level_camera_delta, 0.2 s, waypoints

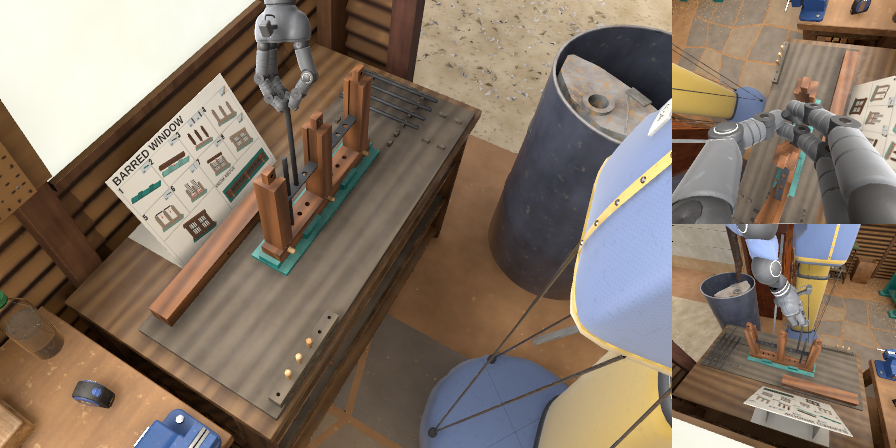R -92 777 819, 6 84 -54, -92 25 29, 0, tips 0 -10 176, 15 12 178, -15 0 174. Base. Camera 1239, 0 83 56, 100 0 0

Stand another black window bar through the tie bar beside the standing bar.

R500502500500500500500t500517492i500473485m500492496
